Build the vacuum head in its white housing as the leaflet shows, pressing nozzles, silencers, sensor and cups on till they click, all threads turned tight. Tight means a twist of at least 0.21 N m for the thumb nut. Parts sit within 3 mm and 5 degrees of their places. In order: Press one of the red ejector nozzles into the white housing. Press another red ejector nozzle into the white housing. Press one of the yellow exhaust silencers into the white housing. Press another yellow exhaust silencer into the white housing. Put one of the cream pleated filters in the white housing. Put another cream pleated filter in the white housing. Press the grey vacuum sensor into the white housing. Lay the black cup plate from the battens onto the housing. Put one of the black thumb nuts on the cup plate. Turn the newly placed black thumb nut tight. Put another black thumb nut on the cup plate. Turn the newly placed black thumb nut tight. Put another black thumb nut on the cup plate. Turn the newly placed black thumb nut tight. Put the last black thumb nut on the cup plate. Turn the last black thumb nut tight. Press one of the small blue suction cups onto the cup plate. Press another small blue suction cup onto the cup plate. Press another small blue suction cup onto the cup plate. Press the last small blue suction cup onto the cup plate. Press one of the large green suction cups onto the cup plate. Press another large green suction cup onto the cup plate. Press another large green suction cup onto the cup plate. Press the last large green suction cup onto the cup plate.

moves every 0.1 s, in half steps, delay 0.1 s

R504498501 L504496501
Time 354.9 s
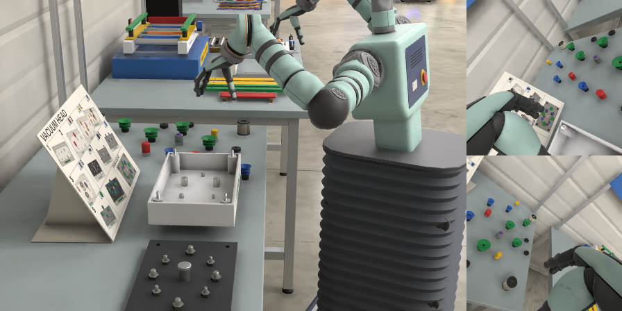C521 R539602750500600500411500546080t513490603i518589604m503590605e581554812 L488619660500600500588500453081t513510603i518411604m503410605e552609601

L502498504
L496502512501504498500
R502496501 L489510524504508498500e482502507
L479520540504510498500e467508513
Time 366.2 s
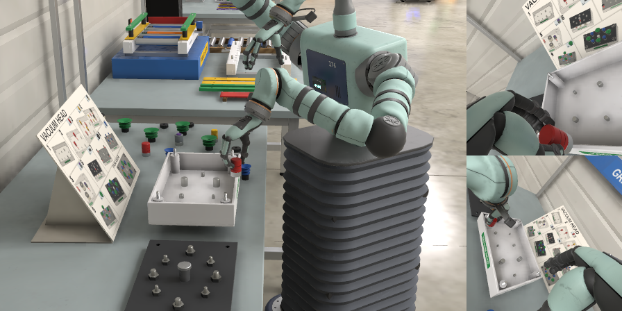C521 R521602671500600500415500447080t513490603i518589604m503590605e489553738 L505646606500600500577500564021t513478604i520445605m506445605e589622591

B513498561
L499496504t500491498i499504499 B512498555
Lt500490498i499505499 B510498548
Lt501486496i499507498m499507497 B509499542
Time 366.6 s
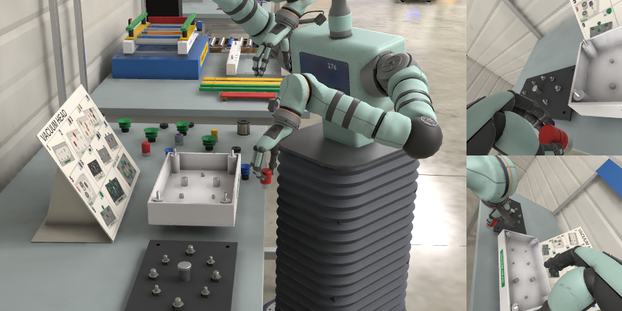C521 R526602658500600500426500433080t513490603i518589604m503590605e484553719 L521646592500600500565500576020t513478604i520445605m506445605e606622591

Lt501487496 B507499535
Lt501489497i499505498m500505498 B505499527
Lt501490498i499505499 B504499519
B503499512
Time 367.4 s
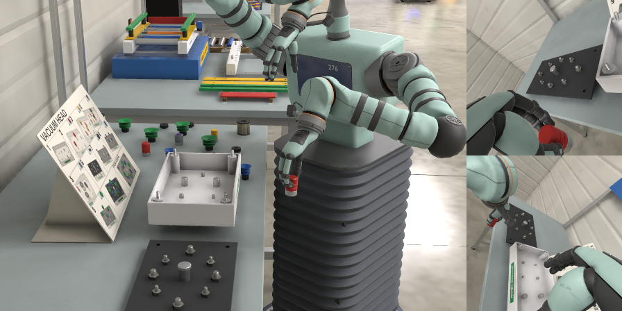C521 R530602652500600500432500426080t513490603i518589604m503590605e482553708 L532646585500600500558500582020t513477604i520445605m506445605e616622593

Lt500490497i499505499
Lt500491498
Lt501492498i499504499
Lt501493498
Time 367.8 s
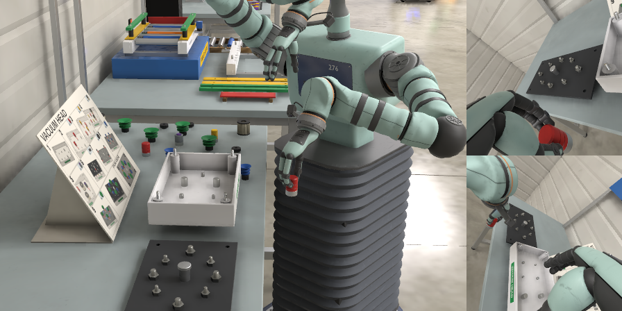C521 R530602652500600500432500426080t513490603i518589604m503590605e482553708 L532646585500600500558500582020t512477604i520445605m506445605e616622593

Lm500504499
hold
L499496504t500491498
L490496507t501489498i500506499m499506498
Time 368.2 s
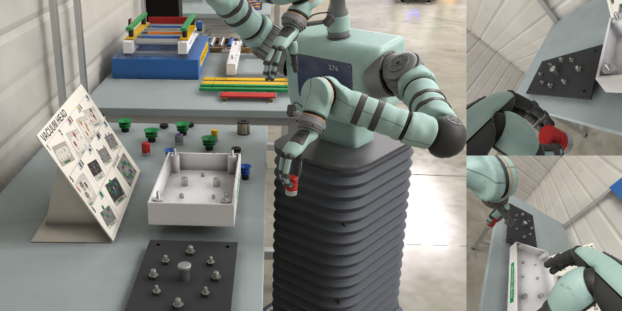C521 R530602652500600500432500426080t513490603i518589604m503590605e482553708 L531646585500600500558500582020t513478604i520445605m506445605e616622593

L476498515t501488497
L457498523i499506498
L440500532t500491498i499504498m500504498
L424500540t500494499i499503499m500503499
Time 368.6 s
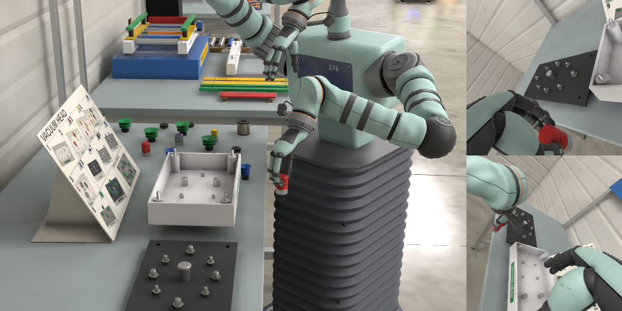C521 R530602652500600500432500426080t513490603i518589604m503590605e482553708 L523647589500600500558500582019t513477604i520445605m505445605e606623593

L416500544t500495499i500502499m501502499
L412500546499502502500t500493499i499503500m500503499
L412500546t500492498i499504499m500504499
L413500544
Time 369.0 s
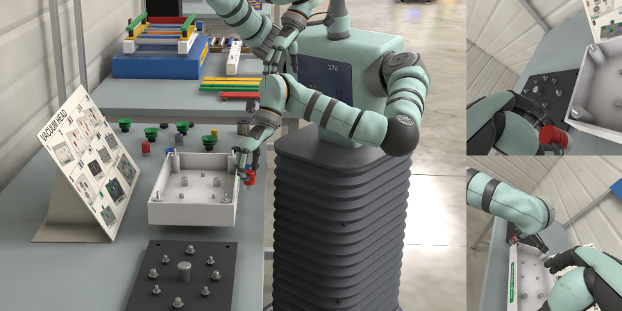C521 R530602652500600500432500426080t513490603i518589604m503590605e482553708 L503647598500600500558500581020t512478605i520445605m505445605e586623597

L416502544t500493498m500504499
L421504543499502502500t501495499i500503499m500503499
L432506536
L457508523t501493499
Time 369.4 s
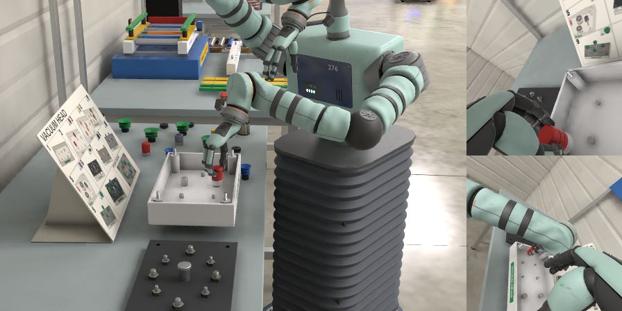C521 R530602652500600500432500426080t513490603i518589604m503590605e482553708 L486649606501600500559500581020t513478604i520445605m505445606e569622605

L480510513t500492498
L495512506i499504499m500504498
L500514503t500493498
L502516501
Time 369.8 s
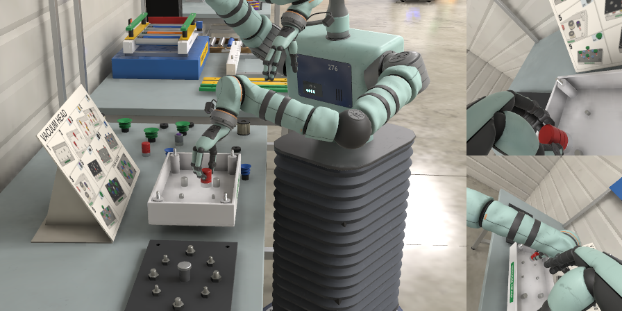C521 R530602652500600500432500426080t513490603i518589604m503590605e482553708 L483652608500600500559500581020t512478604i520445605m505445605e567624607

L502516501t501491498
L502508501t501487497i499506499m500505499
Lt501486496m500506498
Li499507498
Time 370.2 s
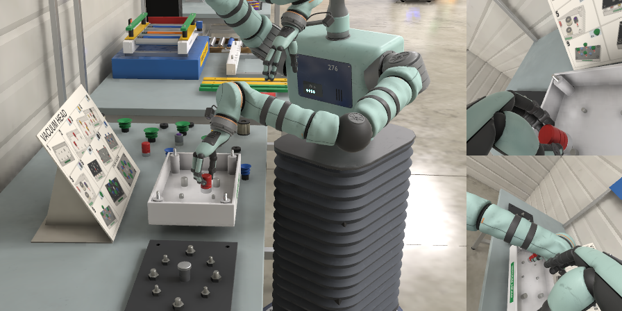C521 R530602652500600500432500426080t513490603i518589604m503590605e482553708 L483655608500600500559500581019t513477604i520445605m505445605e568625607

Lt501489497i499506498m500506498
Lt500492498i499505498m500504498
L502498501t500494499i499504499m500504499
hold
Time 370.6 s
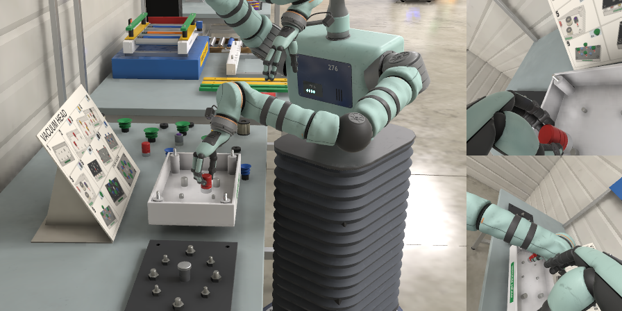C521 R530602652500600500432500426080t513490603i518589604m503590605e482553708 L483655608500600500559500581020t512478604i520445605m505445605e568625607

L503498502t500491498
hold
Lt500493498
L502496501t501494499i500503499m500503499
Lt501496499i500502499m500502499
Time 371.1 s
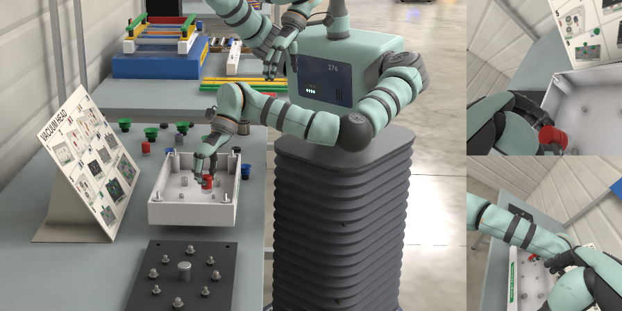C521 R530602652500600500432500426080t513490603i518589604m503590605e482553708 L483655608500600500559500581020t512478604i520445605m505445606e568625607

L502498501
L502502501t500495499
L506510499t500492498i499504499m500504498
L509520495t501487497i499506499m500506498
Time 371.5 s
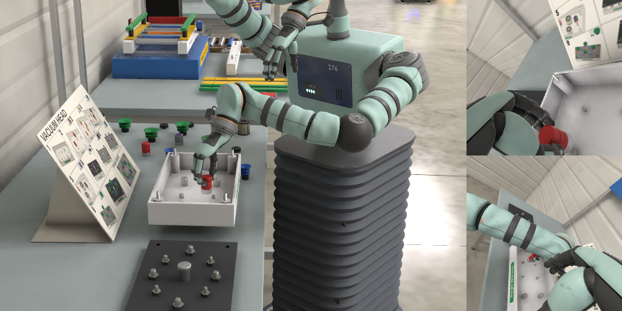C521 R530602652500600500432500426080t513490603i518589604m503590605e482553708 L483656608500600500559500581021t513478604i520445605m505445605e568626607

L510522493t501485496i499507498m500507497
L506518495t501485496
L504516498t501487496
L503512502t501488497i499506499m500506498
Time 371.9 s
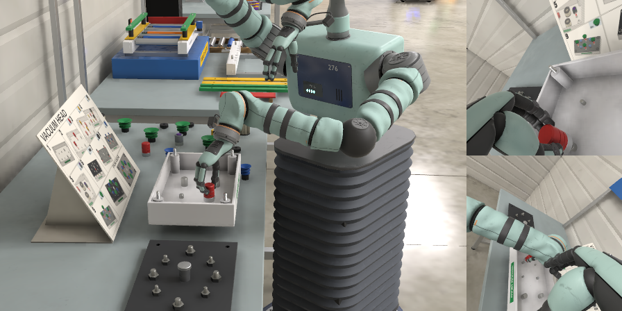C521 R530602652500600500432500426080t513490603i518589604m503590605e482553708 L485661606500600500559500581019t512477604i520446605m505445605e570629606

L500508503t501489497m500505498
L500508503i499505499
L502508501t501491498m500504499
L502506501t500493498i499504498
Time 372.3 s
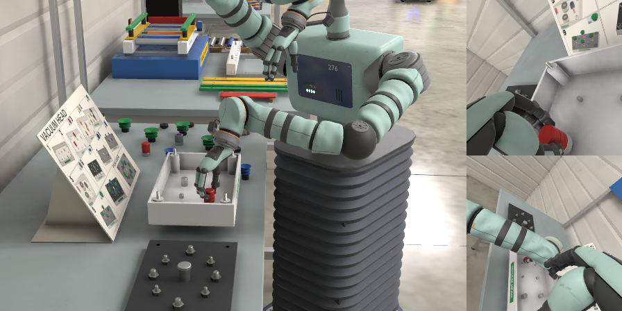C521 R530602652500600500432500426080t513490603i518589604m503590605e482553708 L485664606500600500559500581019t512477604i520446605m506445605e571630607

L503504502t500494499i499503499m500503499
Lt500495499
Lt501492498i499504499m500504499
Lt501488497i499505499m500505499
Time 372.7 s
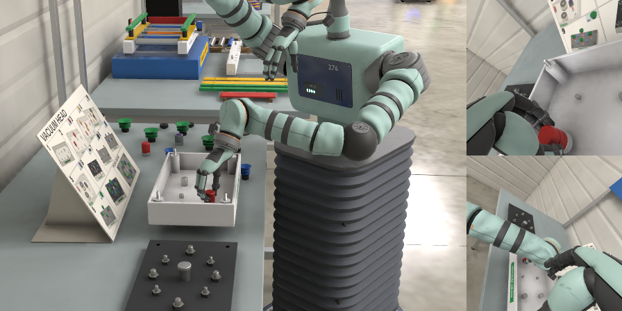C521 R530602652500600500432500426080t513490603i518589604m503590605e482553708 L485665606500600500559500581020t512478604i520446605m506445605e571631607

Lt501487496i499506498m500506498
Lt502480493i499510497m499510496
Lt503474490i498513495m499513494
L502502501t503474490
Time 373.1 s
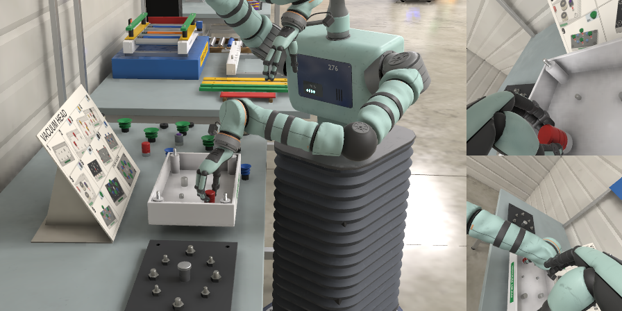C521 R530602652500600500432500426080t513490603i518589604m503590605e482553708 L485665606500600500559500581018t512477604i520446605m505445605e571631607

L502506501t503474490i498514495m500513494
L502512501i498513496m500513495
L502518501
L502522501
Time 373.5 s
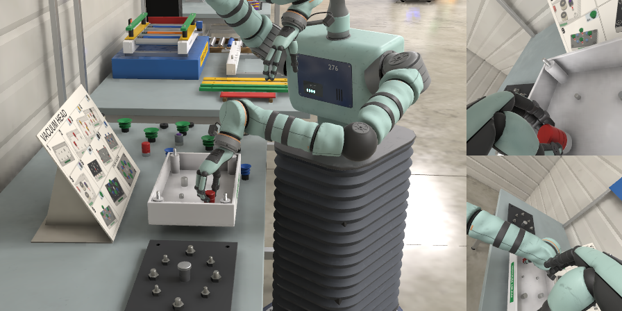C521 R530602652500600500432500426080t513490603i518589604m503590605e482553708 L485666606499600500559501581018t512476604i520446605m505445605e571631607

L502524501
L502524501
hold
hold
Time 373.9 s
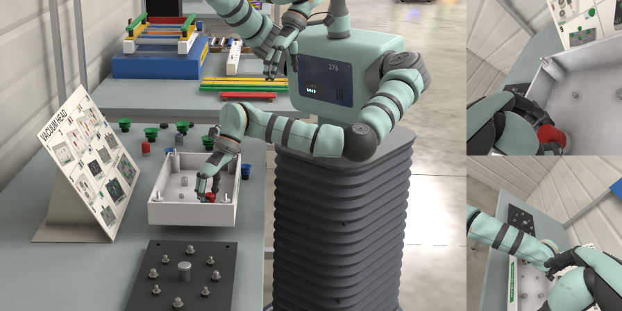C521 R530602652500600500432500426080t513490603i518589604m503590605e482553708 L485667606499600499559501581018t513476604i519446605m505445605e571632607

L502512501
L502506501
L502500501
L502494501
L502492501
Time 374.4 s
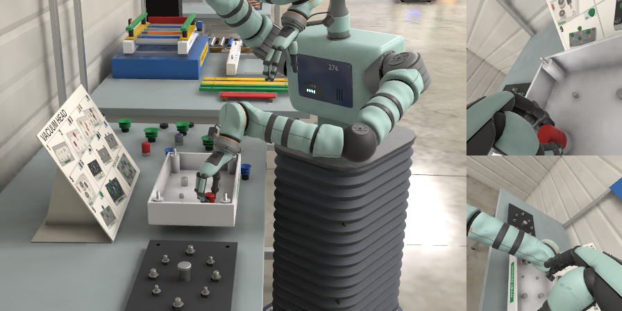C521 R530602652500600500432500426080t513490603i518589604m503590605e482554708 L484667606500600500559500581018t513477604i519446605m505445605e571632607

hold
L503494502
hold
Lt502479493i499510497m499510496
Lt501493498i500503499m500504499
Lt500501500i500499500m500499500
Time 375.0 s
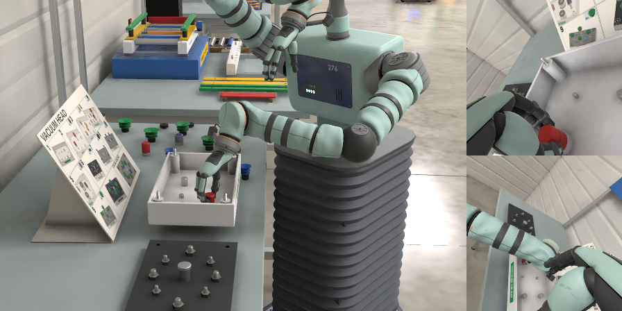C521 R530602652500600500432500426080t513490603i518589604m503590605e482553708 L485667606500600500559500581020t513478604i520445605m505444606e571632607

Lt500501500
Lt500502500i499499500m500498500
Lt500502500i499498500m500498500
Lt500505500i500495500m500495500
Lt500506500i500492499m500494499
Lt500504500i500495500
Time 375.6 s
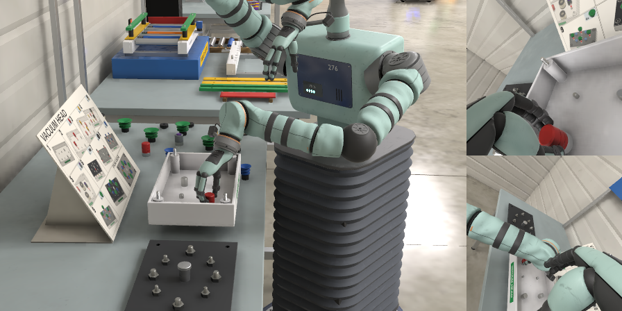C521 R530602652500600500432500426080t513490603i518589604m503590605e482553708 L485666606500600500559500581031t513483604i520439605m505439605e571632607

Lm500498500
hold
Li501500500
hold
hold
hold
Ri501500500
Rm501500500
Ri502500500m502500500
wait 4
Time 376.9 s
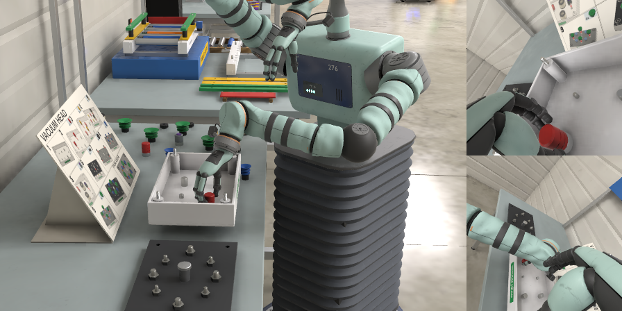C521 R530602652500600500432500426080t513490603i520589604m505590605e482553708 L485666606500600500559500581035t512485604i520437605m505437605e571632607

hold
R491504505t500505501i500492501m500494500 L502486501
R476510512500502500500t500511501i500486501m500489500 L502472501
R456520521500512500500t500512501i500487501m500488500 L504462501
R438530528500522500500t500512500i500489500m500488500 L510454500500498500500
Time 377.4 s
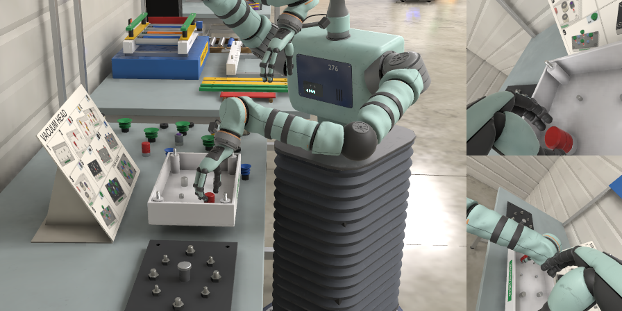C521 R524605654500600500430500429066t513499605i520576606m505580605e478555711 L485662606500600500559500581035t512485604i520437605m505437605e571629606

R426538534500530500500t500511500i500490500m500488500 L529450495500494500500
R421542537500536500500t500501500i500501500m500499500 L551450486501490498500
R421542540502538501500t500512499i500495499m500494499 L574454479501488498500
R421542543502538501500t500502500i500497500m500497500 L591460474500486500500
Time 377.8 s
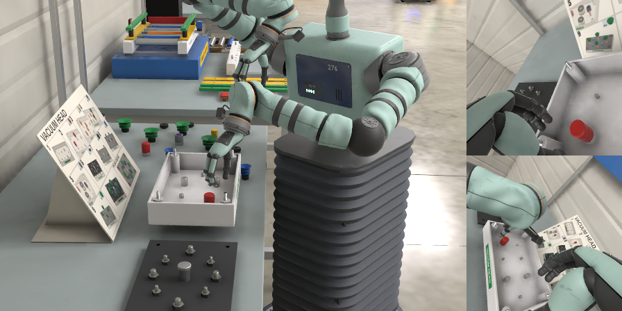C521 R507615662501600500414501449051t513508605i520571606m505572605e469559720 L495652603500600500553500585035t513485604i520437605m505437605e578625601

R421542543500540503500t500504500m500495500 L595464472500484500500
R422542546500540503500t500509499i500495500m500496500e465530542 L596466470500484497500
R422544549502538501500t502525495i499488498m500489498 L596466470501484496500
R423544551502538501500t500504500i500498500m500497500 L595468472502484497500
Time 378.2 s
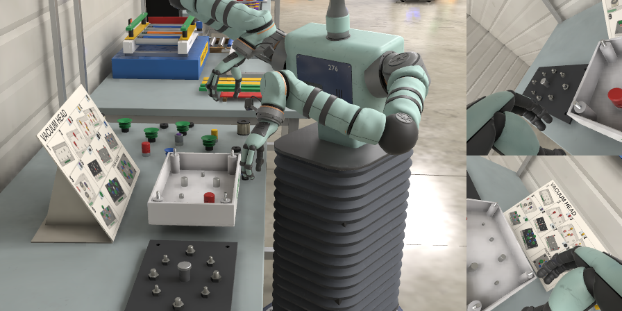C521 R489625671501600500403501476030t513520604i520562605m505564605e461565730 L516645596499600499543501590035t513485604i520437605m505437605e595620594

R423544554502540501500t500492501i500504500m500502500 L596468473501484498500
R427544555500540503500t499486502m500505501 L596466473501486498500
R429544556500538503500 L598466472501486498500e585466497
R428542558500538500500 L595468472501484498500e586468503
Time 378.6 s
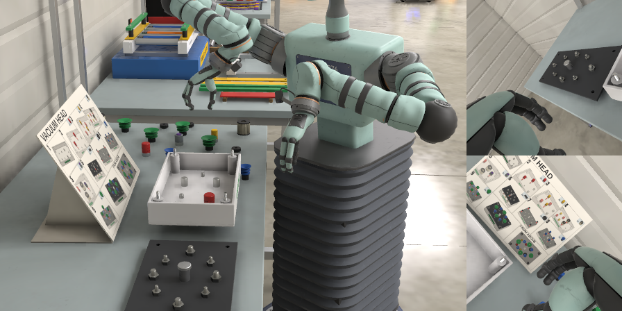C521 R472635683500600500400500505039t513514604i520566605m505566605e456572742 L537638590499600500534500594035t513485604i520437605m505437605e615612591

R429542559500538500500 L588470474501484498500e580468508
R430544562500538503500 L575474477500488497500
R431544563500538503500 L555482484500492497500
R434544566502538501500 L535488491501494498500
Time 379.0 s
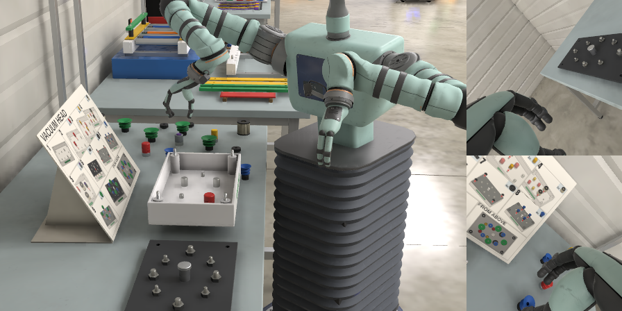C521 R457645696501600500406501533040t513513605i520566605m505566605e454578754 L553633586499600500525501597035t513485604i520437605m505437605e630605593

R436544567502538501500 L515492497
R435544568500540503500
R436544570500540503500
R441542570499538502500
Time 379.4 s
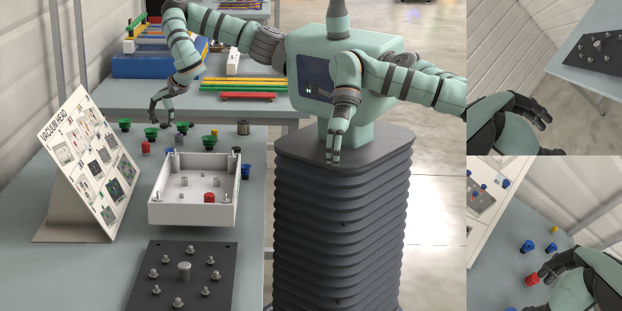C521 R443656711500600500420500560040t513513605i520566605m505566605e454584765 L554632585500600500524500597035t513485604i520437605m505437605e632604594

R448538568499534502500
R455532561502530501500
R469522544502522501500
R480512525500514503500
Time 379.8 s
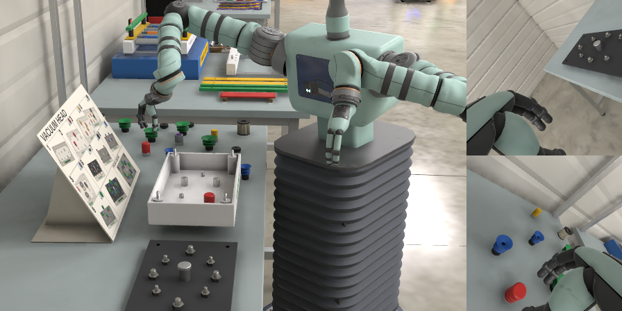C521 R433663723500600500435500576040t513513605i520566605m505566605e456587772 L554632585500600500524500597035t513485604i520437605m505437605e632604594

R493504512
R499500504500502500500
hold
hold
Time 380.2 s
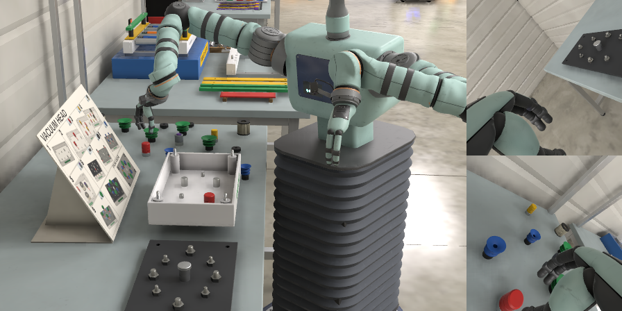C521 R431664725500600500437500578040t513513605i520566605m505566605e456588772 L554632585500600500524500597035t513485604i520437605m505437605e632604594

hold
hold
R503494500
hold
hold
R503496502
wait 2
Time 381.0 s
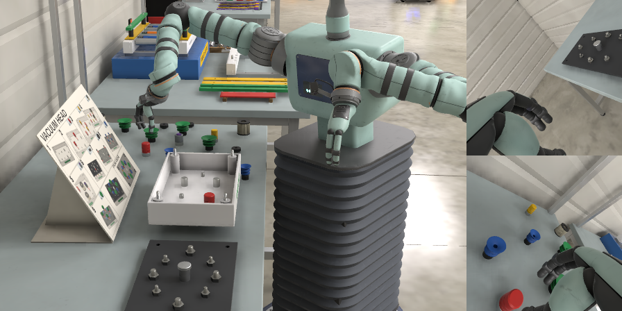C521 R432664725500600500437500578040t513513605i520566605m505566605e456587772 L554632585500600500524500597035t513485604i520437605m505437605e632604594

R500510500
R498524499t500503500i500498500m500497500
R498544499t500509500i500492500m500492500
R498556499t500504500i500498500m500498500
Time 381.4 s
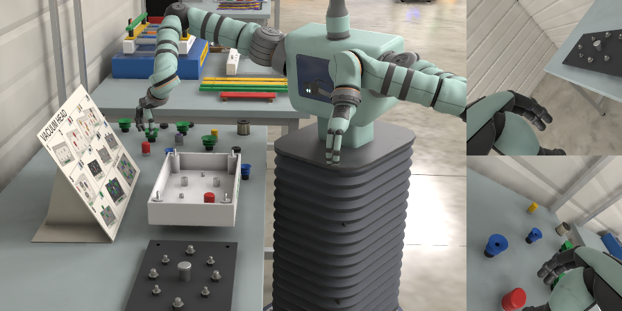C521 R431668724500600500437500578038t513514605i520565605m505564605e454590770 L554632585500600500524500597035t513485604i520437605m505437605e632604594

R498548499t501517496i500492499m500493498
R500532500t500503500i500497500m500496500
R502514501t500502500i500496500
Rt500503500m500499500
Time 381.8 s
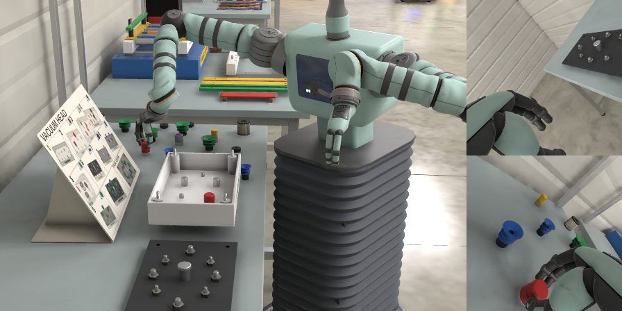C521 R431678724500600500437500578022t513523604i520559605m505558605e453593767 L554632585500600500524500597035t513485604i520437605m505437605e632604594

Rt502520493i499491497m500491496
Rt504533484i498484494m499485493
Rt504534482i498482493m499483492
Rt504534482i498480493m499482492
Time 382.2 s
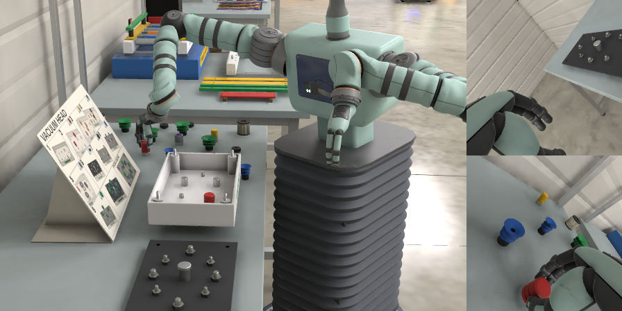C521 R431678724500600500437500578018t513527603i520557605m505557604e453593767 L554632585500600500524500597035t513485604i520437605m505437605e632604594

R502494501m500481492
R502484501t504532483m500482492
R502470501t503528487i497483495m501485494
R504446498500498500500t503523490i497487496m501489495
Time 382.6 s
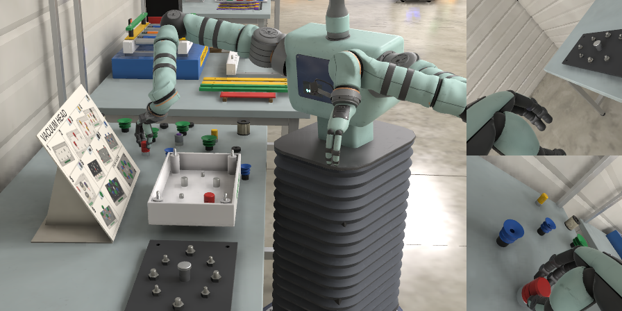C521 R431676724500600500437500578017t513526603i521556605m504556604e453592768 L554632585500600500524500597035t513485604i520437605m505437605e632604594

R505422494500496500500t502519493i497490497m501491497
R509408479500494500500t501514496i498492498m500493498
R514406465500494500500t501511497i499493499m500495499
R521416446502494501500t501510497i499494498
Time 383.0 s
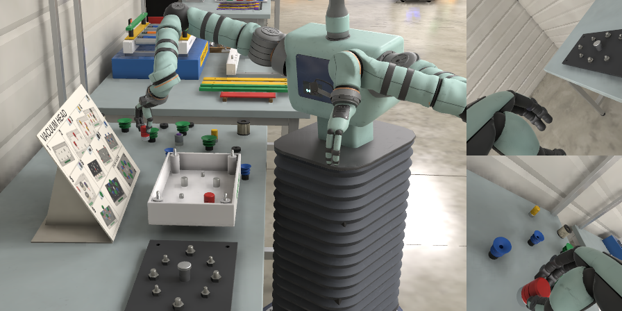C521 R432659721500600499435500576019t513525604i520557605m505556605e456585770 L554632585500600500524500597035t513485604i520437605m505437605e632604594

R525428428502494501500t501509498i499495499m500496499
R530444415500494500500t501508498
R535460408501494498500t501514496i499493498m500494497
R535474406501494498500t501516495i499491498m500493497
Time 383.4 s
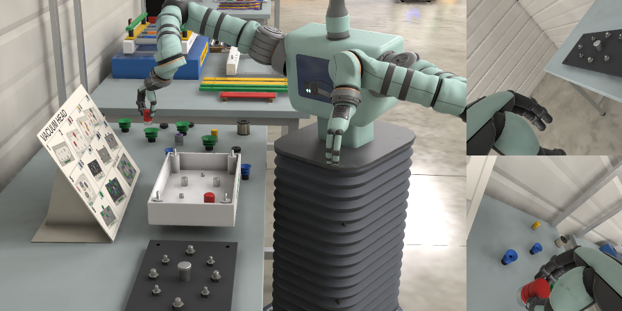C521 R438646704500600500431500573020t513524604i520557605m505557605e453580755 L554632585500600500524500597035t513485604i520437605m505437605e632604594

R536484404500494500500t502517494i499490497m500491497
R537492402497494500500t502518494i498489497
R537498402497492500500i498490497
R536504404498492499500
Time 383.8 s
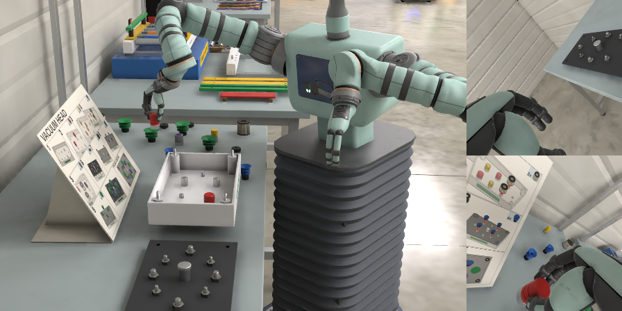C521 R446643682500600500428500569018t513525604i520556605m505556605e454580734 L554632585500600500524500597035t513485604i520437605m505437605e632604594

R536508404500494500500t502517494m500492497
R534512403499494502500t501516495i499491498m500493498
R533514404497492500500t501515496
R535518406497492500500i499492498
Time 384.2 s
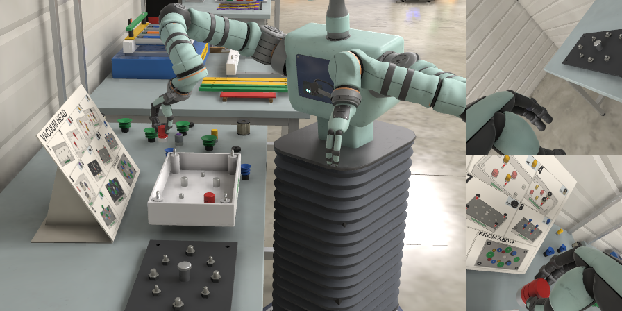C521 R453646660500600501425499566019t513525604i520557605m506556605e460582712 L554632585500600500524500597035t513485604i520437605m505437605e632604594

R535520406497494500500t501513496m500494498
R534522407497494500500t501511497i499494498m500495498
R532522409497492500500t501508498i499495499m500497499
R530522415497492500500t501506498i499496499
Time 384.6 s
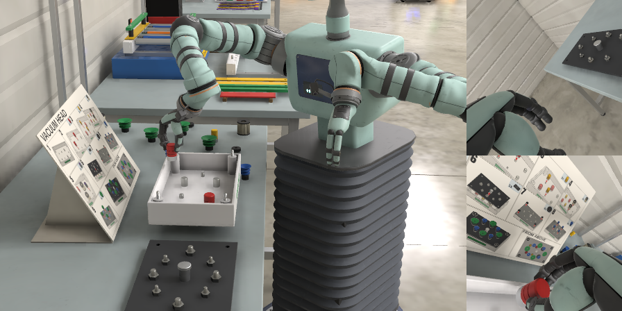C521 R461651639500600501422499562019t513524604i520556605m506556605e472589693 L555632585500600500524500597035t513485604i520437605m505437605e632604594

R525520426497494500500m500497499
R516514449i499496499
R509506472496496502500t501510498i499495499m500496499
R501502488t501515496i499492498m499494498
